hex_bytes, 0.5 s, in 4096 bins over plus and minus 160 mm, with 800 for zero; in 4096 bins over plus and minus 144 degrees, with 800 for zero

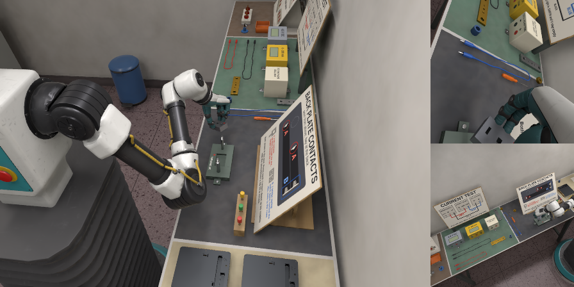R -31 732 831, 12 97 -20, 58 10 81, 31, tips 16 24 124, 24 72 125, 6 69 125, -10 43 56, -22 42 51. Base. Camera 877, -4 71 70, 100 5 0

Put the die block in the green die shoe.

73677C88088278E60DD4C800800800800800800800800800800800800800800800800800800
